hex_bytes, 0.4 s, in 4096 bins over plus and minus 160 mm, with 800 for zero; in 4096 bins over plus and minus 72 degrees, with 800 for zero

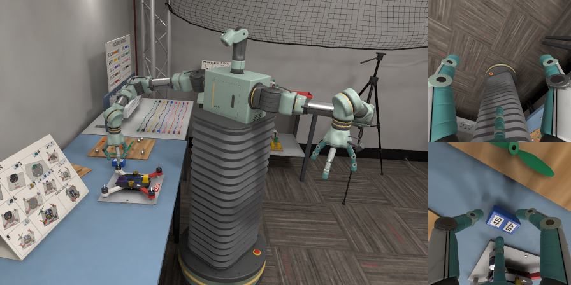R -455 769 1440, 1 100 0, 100 -1 -8, 66, tips 0 -41 147, 36 20 147, -35 21 146. L 451 506 983, 0 100 0, -53 0 -85, 142, tips 0 82 147, 71 -41 147, -71 -41 147. Base. Camera 810, 3 41 91, 100 -6 0

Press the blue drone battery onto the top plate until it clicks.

804801824800800800894800800800800800800800800800800800800800800800000800800800800800800800800800800800800
